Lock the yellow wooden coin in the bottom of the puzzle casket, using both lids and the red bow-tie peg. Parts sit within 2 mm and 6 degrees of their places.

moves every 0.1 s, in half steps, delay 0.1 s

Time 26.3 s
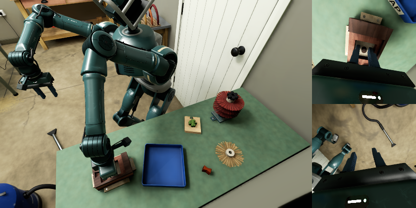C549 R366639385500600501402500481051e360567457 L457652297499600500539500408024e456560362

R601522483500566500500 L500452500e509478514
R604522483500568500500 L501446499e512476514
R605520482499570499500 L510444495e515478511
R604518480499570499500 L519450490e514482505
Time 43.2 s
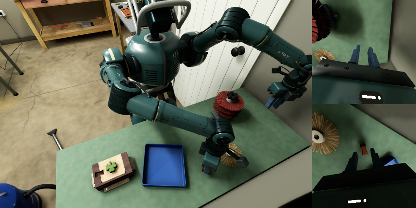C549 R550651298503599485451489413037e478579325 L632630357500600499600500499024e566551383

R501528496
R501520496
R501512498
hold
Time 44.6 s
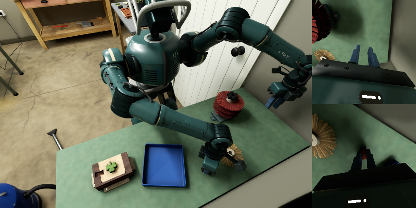C549 R551656297503599485452489413015e479582325 L632630357500600499600500499024e566551383

R500482500
R492460499502496501500
R479444499502490501500
R451436496502482501500
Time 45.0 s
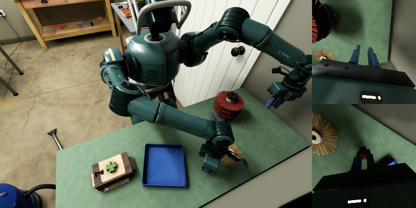C549 R550650297503599486453489412015e479580325 L633630357500600499600500499024e566551383

R422438495504476501500
R399450491504474501500
R391468491506472502500e391476493
R389482492506472502500
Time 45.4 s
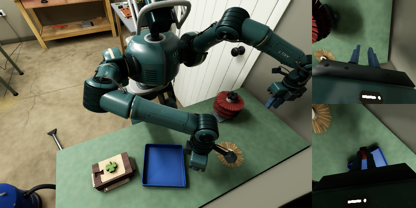C549 R530639296505599489471491405015e457572323 L632630357500600499600500499024e566551383

R386488493504474501500
R386492493504474501500
R384492494504472501500
R386492495504472501500
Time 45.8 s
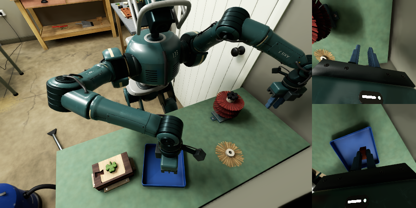C549 R510637295507600493488494401015e439572323 L632630357500600499600500499024e566551383

R386488495504474501500e402512528
R387484496504474501500
R387484498504472501500
R385488497502472501500
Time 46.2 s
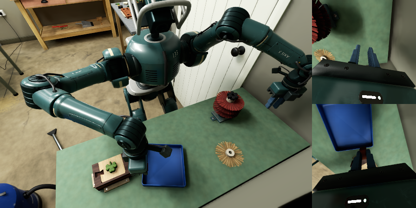C549 R486634294508600497508496400015e418575329 L633630357500600499600500499024e566551383

R385494497503472499500
R387502498504474499500
R387508496504474499500e433536547
R398524495502476501500
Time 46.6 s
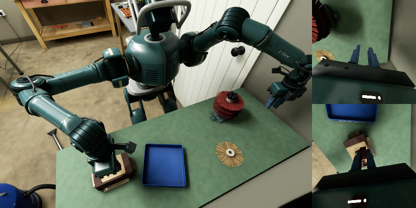C549 R463633294509600501527498404015e400583338 L632630357500600499600500499024e566551383

R415538496502478501500
R448540499502486501500
R477530499
R494518500
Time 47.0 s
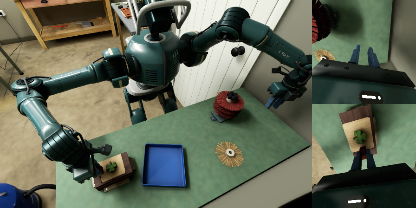C549 R448640294510599503539499408015e391590345 L632630357500600499600500499024e566551383

R498508499
hold
R501500498
hold
hold
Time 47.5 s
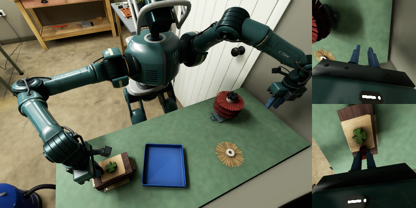C549 R448642293509600503539499408015e391591345 L632630357500600499600500499024e566551383

hold
R500502500
R501506498
R501508498
R500508500
hold
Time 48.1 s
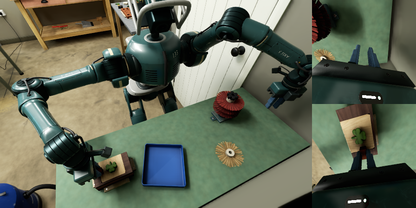C549 R448643293509599503539499408015e391591345 L632630357500600499600500499024e566551383

R500504500
hold
R500502500
R500504500
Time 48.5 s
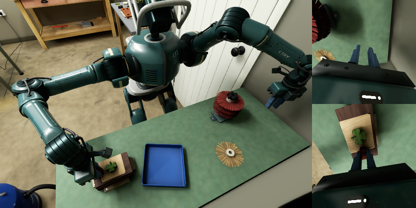C549 R448643293509599503539499408015e391592345 L632630357500600499600500499024e566551383

R500508500
R500512500
R500516500
R500522500
R500526500
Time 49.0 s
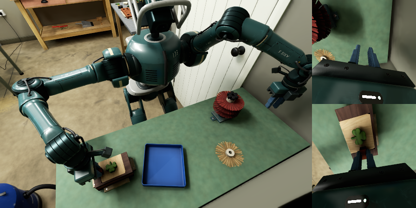C549 R448644293510599503539499408015e391592345 L632630357500600499600500499024e566551383

R500530500
R500534500
R501502498502500501500
hold
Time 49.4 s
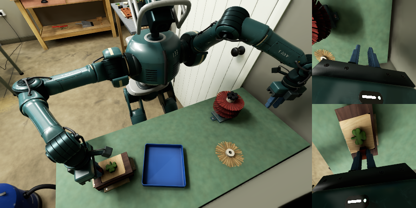C549 R448644293510600502539498408015e390592345 L633630358500600498600500499024e566551383

hold
R499502502
hold
hold
R499500502504500501500
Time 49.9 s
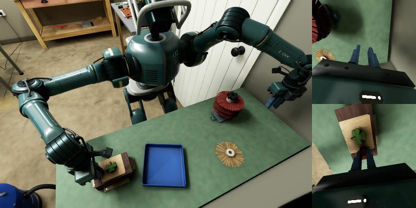C549 R448644293510600503539499408015e391592345 L633630357500600499600500499024e566551383

R500500500509500503500
R501498498511500504500
R501498498511500504500
R503498499511500504500
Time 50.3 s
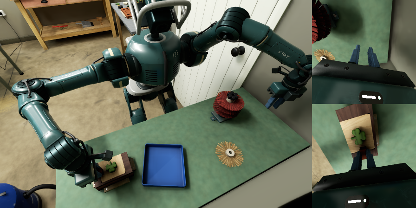C549 R448643293508599509539505408015e393591343 L633630357500600499600500499024e566551383

R502498501511500504500
R500496500504500501500
R497494501494500498500
R497494503487500496500
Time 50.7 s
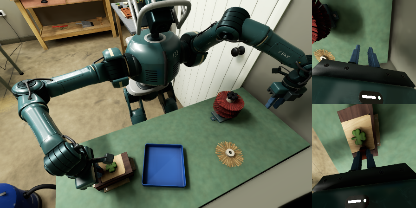C549 R448643293506599513539509408015e394590341 L633630357500600499600500499024e566551383

R498498506484500492500
R498500506487500494500
hold
R500500500498500499500
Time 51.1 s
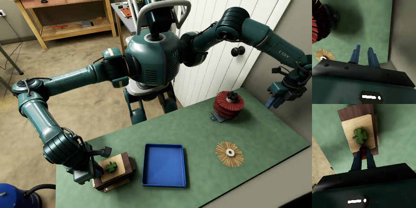C549 R447642294510599504539500408015e391592345 L632630357500600499600500499024e566551383

hold
R500500500
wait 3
R501502498
R499504497
R499506497
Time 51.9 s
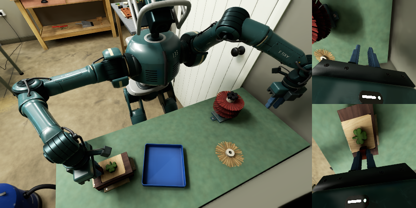C549 R448642294510599504539500408015e390592345 L632630357500600499600500499024e566551383

hold
R500504500
hold
R500504500
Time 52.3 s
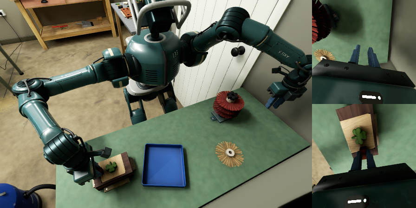C549 R448643293510599504539500408015e390592345 L632630357500600499600500499024e566551383

R500504500
R500508500
R500512500
R500516500
R500520500
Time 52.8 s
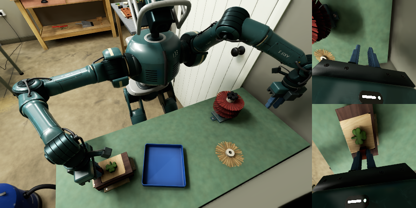C549 R448644293510599503539499408015e390592345 L633630357500600499600500499024e566551383

R500524500
R500528500
R500528500
R500518500
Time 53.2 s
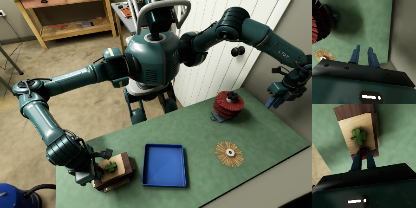C549 R448646293510599504539500408015e390593345 L632630357500600499600500499024e566551383

hold
hold
R500508500
R500504500500500500516
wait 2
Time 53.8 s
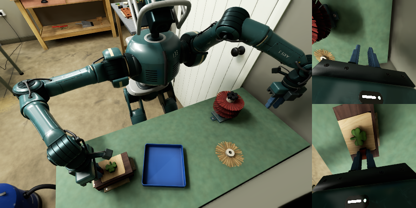C549 R448646293510599504539499408015e390593345 L633630357500600499600500499024e566551383

hold
R500496500
R500482500
R498464499
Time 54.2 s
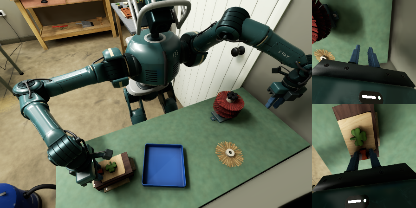C549 R448647293510599504539499408031e390593345 L633630357500600499600500499024e566551383

R487440500
R472422501e494484511
R451426500
R439446498
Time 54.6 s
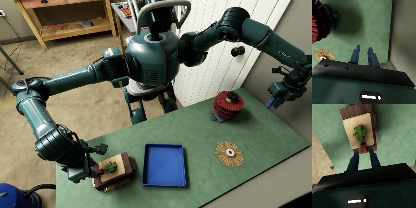C549 R445635293510599503539499408031e390591346 L633630357500600499600500499024e566551383

R448468499
R466482499502500501500
R484490499
hold
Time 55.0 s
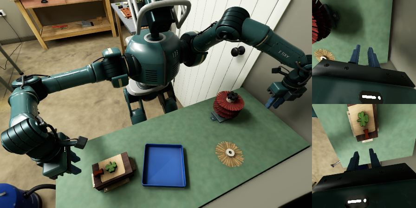C549 R435627293510599504539500408031e387592349 L632630357500600499600500499024e566550383

hold
hold
hold
hold
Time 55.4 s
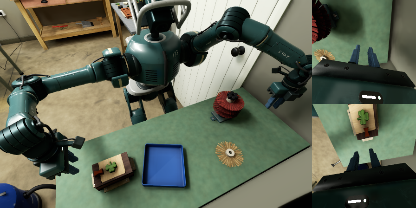C549 R434627293510599504539500408031e387592349 L632630357500600499600500499024e566550383

hold
hold
hold
hold
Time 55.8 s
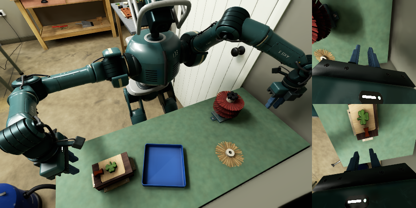C549 R434627293510599504539500408031e387592349 L632630357500600499600500499024e566550383

hold
hold
hold
hold
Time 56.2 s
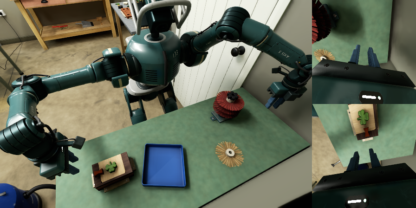C549 R434627293510599504539500408031e387592349 L632630357500600499600500499024e566550383

done
